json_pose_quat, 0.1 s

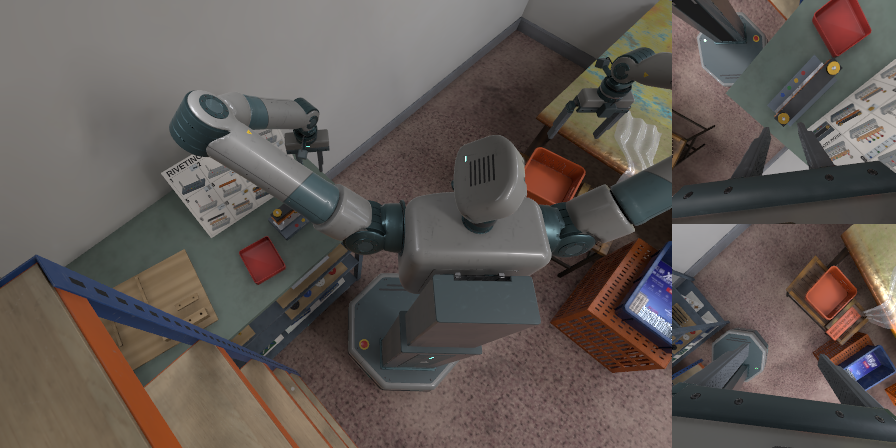R 452 -415 314, 0 0 -100, 0 -100 0, 128. L 382 406 218, 0 0 -100, -12 99 0, 50. Base. Camera -296 279 1253, 42 4 -91, 3 -100 -3
{"right": {"position": [0.452, -0.415, 0.314], "rotation": [0.000, -1.000, 0.000, 0.001], "gripper": 0.128}, "left": {"position": [0.382, 0.406, 0.218], "rotation": [0.001, 0.058, -0.998, 0.001], "gripper": 0.050}, "base": [0.000, 0.000, 0.000]}

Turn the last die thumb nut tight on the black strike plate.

{"done": true}
